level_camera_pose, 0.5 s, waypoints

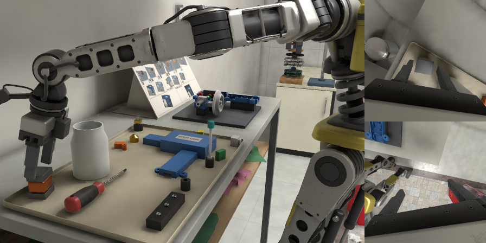R 436 170 1446, 0 100 0, -4 0 100, 110. L -291 320 683, -26 97 3, 10 0 100, 60. Base. Camera 391, 0 31 95, 100 -1 0
R609542612500600500496500600110 L427580421474597503510500600060 B500500500

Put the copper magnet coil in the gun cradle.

L427583421
